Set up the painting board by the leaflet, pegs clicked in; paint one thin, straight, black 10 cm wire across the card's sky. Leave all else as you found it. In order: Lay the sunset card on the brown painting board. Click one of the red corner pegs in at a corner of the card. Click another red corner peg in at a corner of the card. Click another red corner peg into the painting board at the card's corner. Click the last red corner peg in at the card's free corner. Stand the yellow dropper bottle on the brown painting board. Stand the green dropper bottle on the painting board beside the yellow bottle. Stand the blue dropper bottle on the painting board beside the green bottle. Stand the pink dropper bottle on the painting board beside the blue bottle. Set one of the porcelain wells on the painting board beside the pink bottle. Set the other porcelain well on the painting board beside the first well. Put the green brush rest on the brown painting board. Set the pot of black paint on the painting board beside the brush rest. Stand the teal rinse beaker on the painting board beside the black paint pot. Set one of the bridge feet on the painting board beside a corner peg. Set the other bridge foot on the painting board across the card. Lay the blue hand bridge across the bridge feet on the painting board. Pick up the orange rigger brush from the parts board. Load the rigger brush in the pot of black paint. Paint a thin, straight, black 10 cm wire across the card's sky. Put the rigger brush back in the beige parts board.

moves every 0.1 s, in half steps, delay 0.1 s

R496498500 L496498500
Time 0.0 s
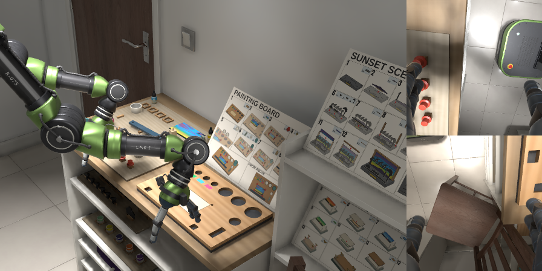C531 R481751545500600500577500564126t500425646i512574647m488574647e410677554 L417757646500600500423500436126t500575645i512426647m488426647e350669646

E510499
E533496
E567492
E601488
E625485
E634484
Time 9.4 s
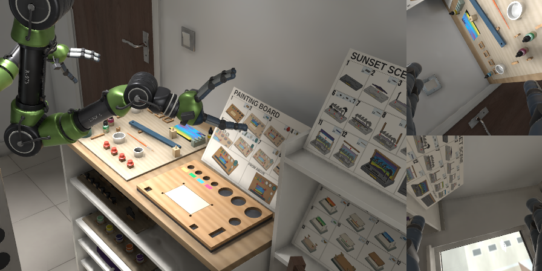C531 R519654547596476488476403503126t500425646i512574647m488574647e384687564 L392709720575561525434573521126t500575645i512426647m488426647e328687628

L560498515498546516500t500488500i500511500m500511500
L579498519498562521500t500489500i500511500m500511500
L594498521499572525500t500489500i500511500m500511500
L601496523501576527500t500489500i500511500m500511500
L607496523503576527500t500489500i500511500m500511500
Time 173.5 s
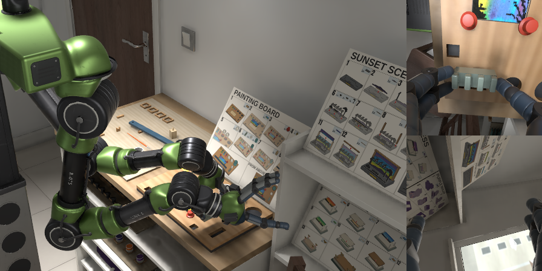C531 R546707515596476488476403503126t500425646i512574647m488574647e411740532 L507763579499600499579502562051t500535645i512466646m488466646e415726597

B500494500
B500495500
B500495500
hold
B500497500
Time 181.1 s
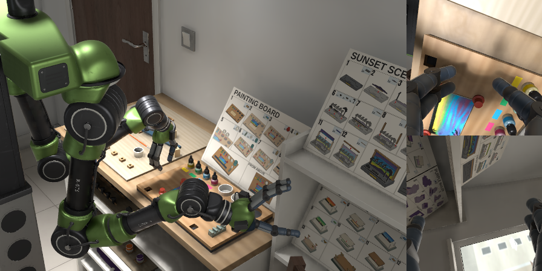C531 R552707509596476488476403503126t500425646i512574647m488574647e416740526 L465762649497600497557504582047t500532645i512469647m488468646e382742613

L421500626503476500500
L420500625503476500500
L421502623500476500500
L424510621501476499500
L430520612501478499500
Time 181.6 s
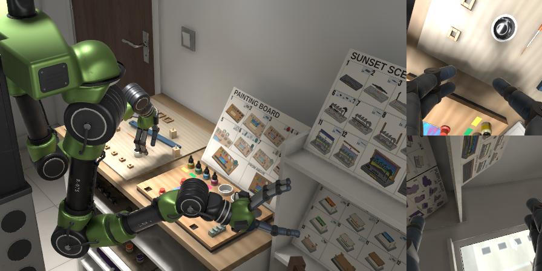C531 R552707509596476488476403503126t500425646i512574647m488574647e416740526 L450763674499600497543504590047t500532645i512469647m488468646e379742615

L445532585
L463536557
L479528528501496501500
L491516511
hold
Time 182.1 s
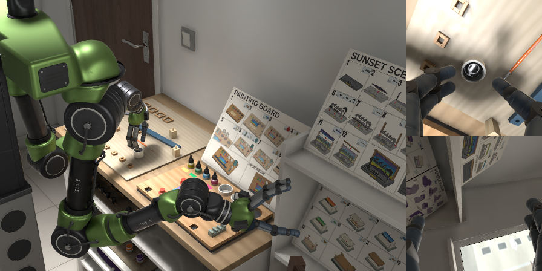C531 R552707509596476488476403503126t500425646i512574647m488574647e416740526 L443768686499600497537503593047t500532645i512469647m488468646e377742616

hold
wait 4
L500498497
hold
hold
hold
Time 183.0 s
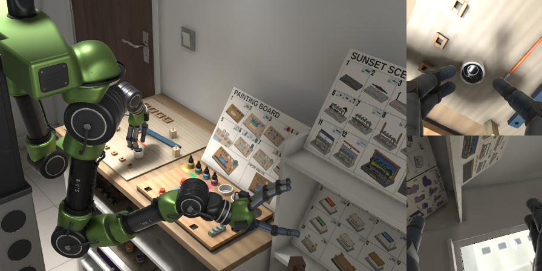C531 R552707509596476488476403503126t500425646i512574647m488574647e416740526 L443769686499600497537503593047t500532645i512469647m488468646e377742616

hold
L496516496
L495532494500500497500t500496500i500504500m500504500
L495540494t500495500i500505500m500505500
L494534497i500505500
Lt500495500i500505500m500505500
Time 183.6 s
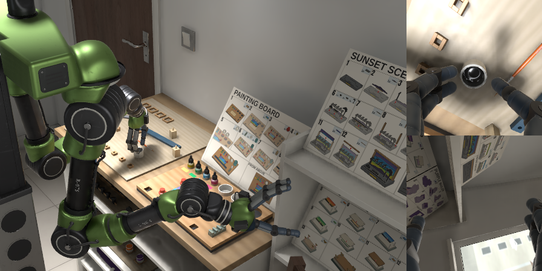C531 R552707509596476488476403503126t500425646i512574647m488574647e416740526 L442773685499600497537503593040t500529645i512472647m488472646e375743615

Lt500495500i500505500m500505500
L499502499t500495500i500505500m500505500
Lt500501500i500501500m500505500
Lt500498500i500502500m500501500
Lt500494498i500504499m500503499
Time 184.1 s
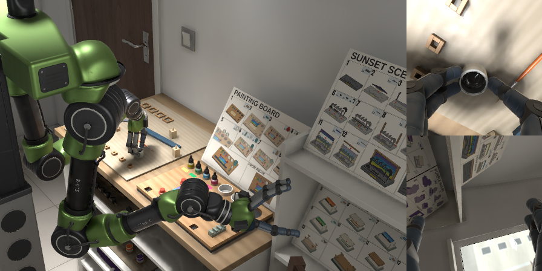C531 R552707509596476488476403503126t500425646i512574647m488574647e416740526 L442775685500600497537503593032t500526646i512476647m488477647e375743614

Lt500489497i500507498m500506498
Lt500488496i500508497m500507497
Li500509498m500508498
hold
hold
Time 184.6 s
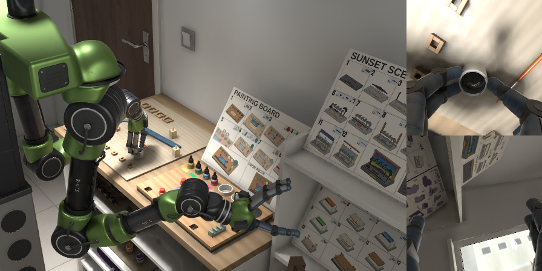C531 R552707509596476488476403503126t500425646i512574647m488574647e416740526 L442775685500600497537503593029t500523645i512477646m488477646e375743614

hold
hold
hold
hold
hold
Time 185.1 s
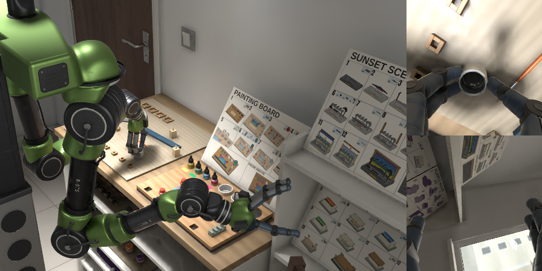C531 R552707509596476488476403503126t500425646i512574647m488574647e416740526 L442775685500600497537503593029t500523645i512477647m488477646e375743614

hold
hold
L502476496500498500500
L507452490500494500500
L527432467500492500500
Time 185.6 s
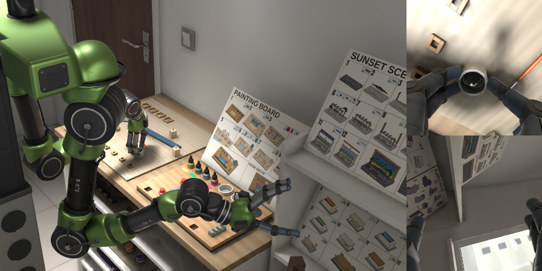C531 R552707509596476488476403503126t500425646i512574647m488574647e416740526 L442774685500600497536503593029t500523645i512477647m488477646e375743615

L549430441500492500500
L572444413500494500500
L585460395
L593478385499496501500
L596488383499496501500
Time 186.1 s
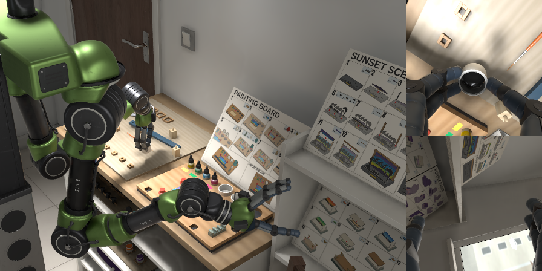C531 R552707509596476488476403503126t500425646i512574647m488574647e416740526 L454762671500600498532502595029t500523645i512477647m488477646e382742616

L597494381500496500500
L597496381499496499500
L597498381499494499500
L597500381499494499500
L597498381500492500500
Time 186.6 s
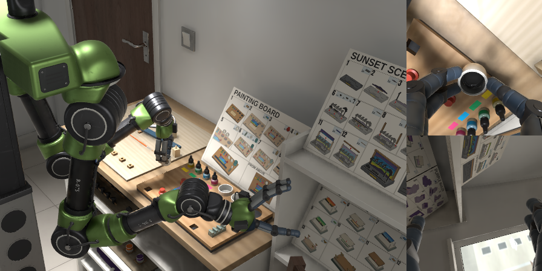C531 R552707509596476488476403503126t500425646i512574647m488574647e416740526 L473762648499600497529503596029t500523645i512477647m488477646e393740614

L597498381500490500500
L596498383499488499500t500491498i500510497
L596498383499488499500
L596498383499486499500
L596498383499486499500
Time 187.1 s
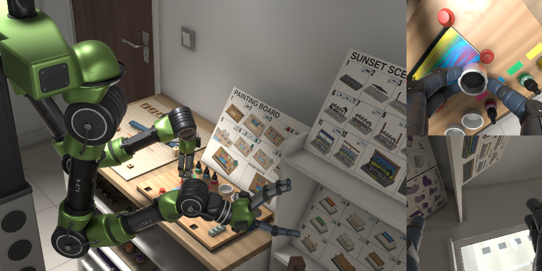C531 R552707509596476488476403503126t500425646i512574647m488574647e416740526 L493762625500600497522503597029t500524645i512477647m488477646e410734608

L596498383499482499500
L596498383499482499500
L596498383499480499500
L594502384500480500500
L591512390499478499500
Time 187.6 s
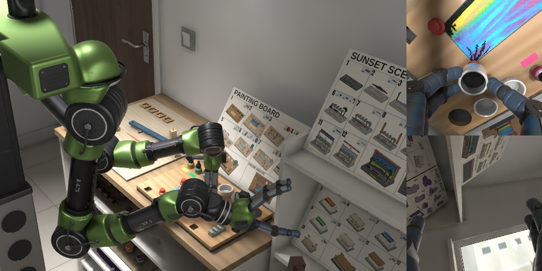C531 R552707509596476488476403503126t500425646i512574647m488574647e416740526 L513762601500600497510503599029t500524645i512477646m488477646e429720598

L581524399499478499500
L557536427499482499500
L533542456499486499500
L512532481
hold
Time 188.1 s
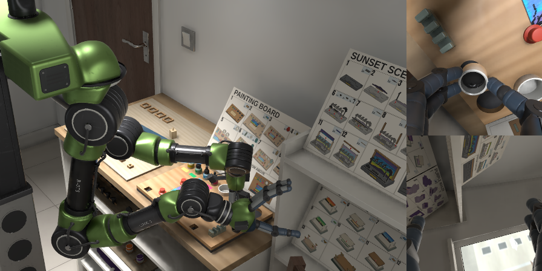C531 R552707508596476488476403503126t500425646i512574647m488574647e416740526 L526768585500600497497503600029t500524645i512477646m488477646e443704590

hold
hold
hold
hold
hold
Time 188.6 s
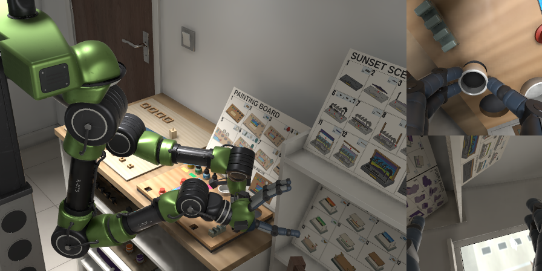C531 R552707509596476488476403503126t500425646i512574647m488574647e416740526 L527770584501600497496503600029t500524645i512477646m488477646e443703590

L497498503
hold
hold
hold
L496500501
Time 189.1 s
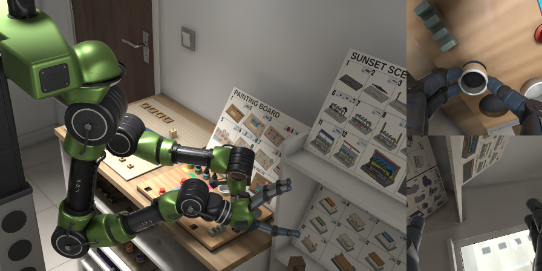C531 R552707509596476488476403503126t500425646i512574647m488574647e416740526 L527770585501600497496503600029t500524645i512477646m488477646e443703590

L496502501
L496504501
L496504501
L497506500
L497506500
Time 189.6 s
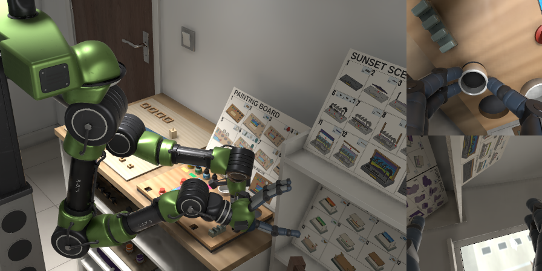C531 R552707509596476488476403503126t500425646i512574647m488574647e416740526 L526770585501600497496503600029t500524645i512477646m488477646e443704590

L497506500
L497508500
L497510500
L497512500
L496512501
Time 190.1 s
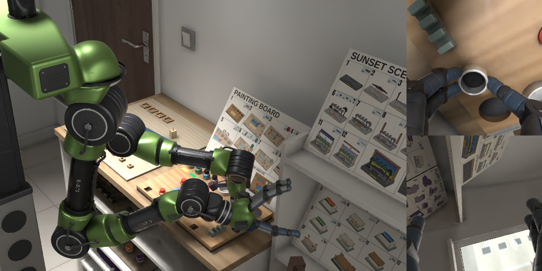C531 R552707509596476488476403503126t500425646i512574647m488574647e416740526 L526773585501600497496503600029t500524645i512477646m488477646e444703590

L496512501
hold
hold
hold
hold
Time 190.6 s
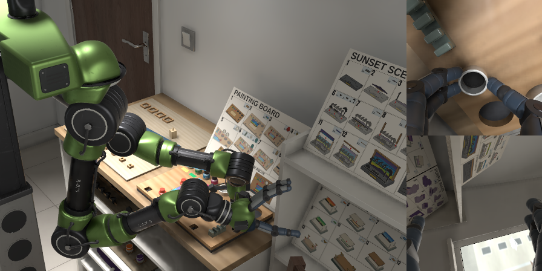C531 R552707509596476488476403503126t500425646i512574647m488574647e416740526 L526774585501600497496503600029t500524645i512477646m488477646e444703590

hold
hold
hold
hold
Lt500495499i500504499m500504499
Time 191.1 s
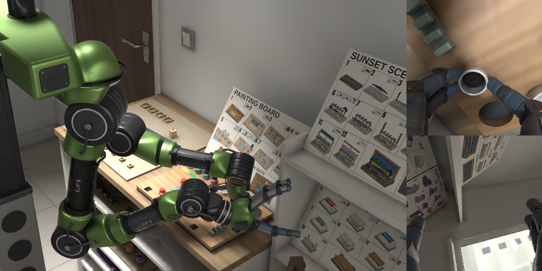C531 R552707509596476488476403503126t500425646i512574647m488574647e416740526 L526774585501600497496503600029t500524645i512477646m488477646e444703590

Lt500501500i500501500m500501500
Lt500502500i500499500m500498500
Lt500503500i500497500m500497500
Lt500504500i500496500m500496500
Lt500507500i500493500m500493500
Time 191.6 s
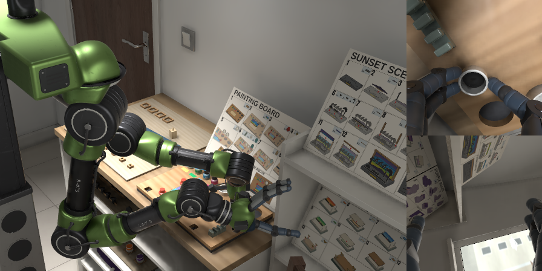C531 R552707509596476488476403503126t500425646i512574647m488574647e416740526 L526774585501600497496503600034t500526645i512475647m488475647e444703590

Lt500509501
Lt500509501
Lt500507501
Lt500506501
L497488503t500513500i500492500m500492500
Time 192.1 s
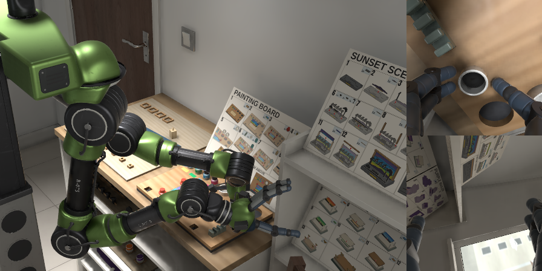C531 R552707508596476488476403503126t500425646i512574647m488574647e416740526 L526774585501600497496503600047t500533645i512469647m488469647e444703590

L497466503500502500500t500516500i500490500m500490500
L487440512499506499500t500512499
L468420530499510499500t500501500m500496500
L440420553499512499500t500496500
L417434578500512500500t500495500
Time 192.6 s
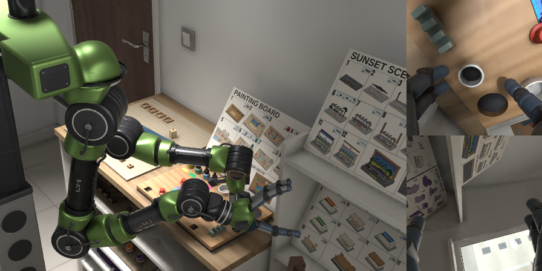C531 R552707509596476488476403503126t500425646i512574647m488574647e416740526 L524766587501600497500503600070t500546645i512459647m488460647e438711593

L401454593500510500500t500497500
L395472601500510500500
L392484604501508499500
L391492605501508499500
L389496604501506501500
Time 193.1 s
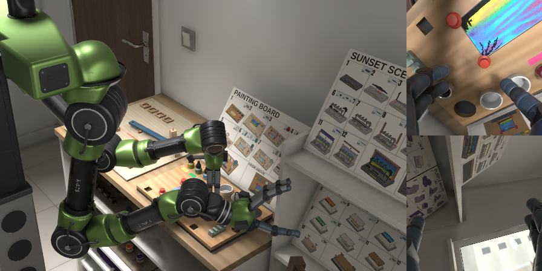C531 R552707509596476488476403503126t500425646i512574647m488574647e416740526 L506758605502600496507504600066t500543645i512459647m488460647e420728602

L389498604
L389498604
L391498605
L391498605503500503500
L392500604503498503500
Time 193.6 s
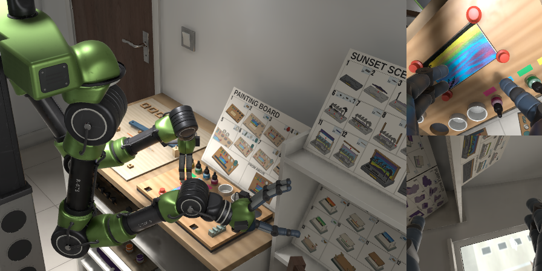C531 R552707509596476488476403503126t500425646i512574647m488574647e416740526 L485757626502600496509504600066t500542645i512459647m488460647e402737610

L392500604503496503500
L392500604500494503500
L392500604501492501500
L391500603501490501500
L391500603501488501500
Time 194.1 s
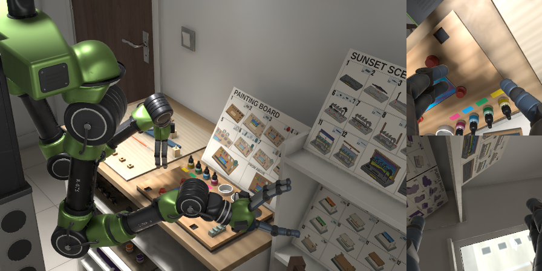C531 R552707509596476488476403503126t500425646i512574647m488574647e416740526 L464758647501600497506503600066t500542645i512459647m488460647e387741614

L392498601501486501500
L393498603501484501500
L393498603501484501500
L392500604501484501500
L391500603503484500500
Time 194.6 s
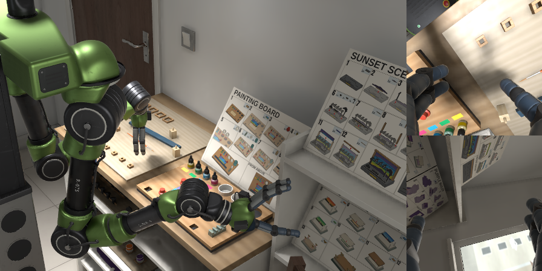C531 R552707509596476488476403503126t500425646i512574647m488574647e416740526 L443757668500600496496504600066t500542645i512459647m488459647e377742614

L391500603503482500500
L392498601503482500500
L393498603501484501500
L393498603501486501500
L392498604501486501500
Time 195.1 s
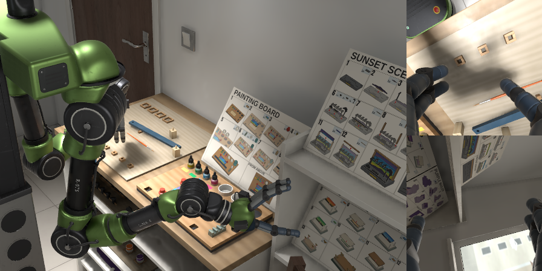C531 R552707509596476488476403503126t500425646i512574647m488574647e416740526 L422758688501600497484504599066t500542645i512459647m488459647e375743616

L392498604501486501500
L392500604501488501500
L393500603501490501500
L395502601
L398504599503494500500
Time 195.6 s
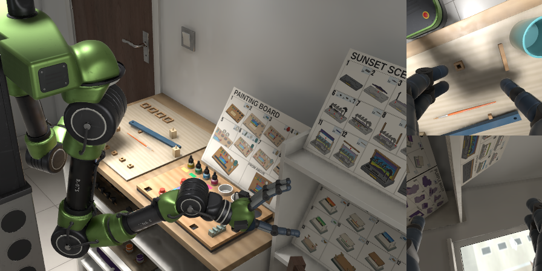C531 R552707509596476488476403503126t500425646i512574647m488574647e416740526 L401758709501600496476504597066t500542645i512459647m488459647e375741625

L411510586
L431518564
L456518541501500501500
L477514519
hold
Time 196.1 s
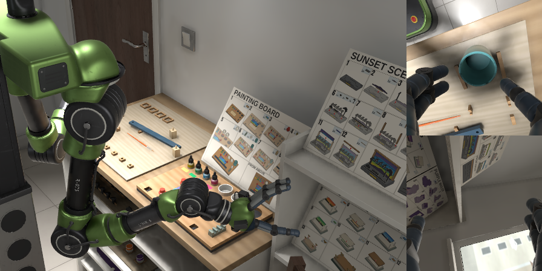C531 R551707509596476488476403503126t500425646i512574647m488574647e416740526 L386761724501600497475503597066t500542645i512459647m488459647e374740632

hold
hold
hold
hold
L500498497
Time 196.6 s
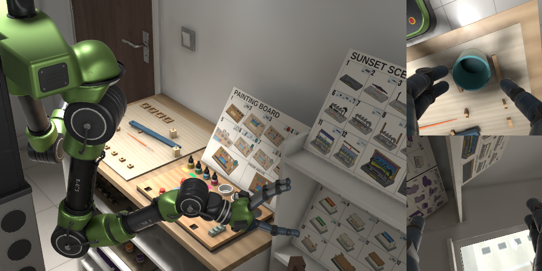C531 R552707509596476488476403503126t500425646i512574647m488574647e416740526 L385761724501600497475503597066t500542645i512459647m488459647e374740632

L502498496
hold
hold
hold
hold
